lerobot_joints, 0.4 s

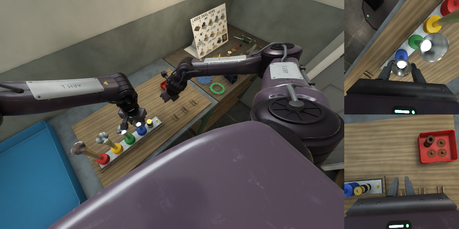R joints 64 63 -87 105 -51 -27 -67, 509 -268 141, 38 6 -92, 14 -99 0, 16. L joints 100 -6 -127 82 -54 15 -43, 451 -54 157, 0 1 -100, 69 73 0, 51. Torso joints 908. Camera 113 -40 752, 41 -27 -87, -55 -83 0
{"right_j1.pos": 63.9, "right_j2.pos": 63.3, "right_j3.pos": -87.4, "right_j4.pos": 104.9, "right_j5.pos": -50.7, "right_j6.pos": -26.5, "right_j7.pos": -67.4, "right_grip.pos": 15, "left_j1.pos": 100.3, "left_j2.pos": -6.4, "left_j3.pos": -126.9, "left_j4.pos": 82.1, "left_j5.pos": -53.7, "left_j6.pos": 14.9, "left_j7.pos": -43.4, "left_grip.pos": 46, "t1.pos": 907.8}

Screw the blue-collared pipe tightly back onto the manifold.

{"right_j1.pos": 63.9, "right_j2.pos": 63.5, "right_j3.pos": -87.4, "right_j4.pos": 105.0, "right_j5.pos": -50.7, "right_j6.pos": -26.5, "right_j7.pos": -67.4, "right_grip.pos": 15, "left_j1.pos": 100.8, "left_j2.pos": -6.4, "left_j3.pos": -127.3, "left_j4.pos": 82.6, "left_j5.pos": -52.8, "left_j6.pos": 15.2, "left_j7.pos": -91.3, "left_grip.pos": 37, "t1.pos": 907.1}
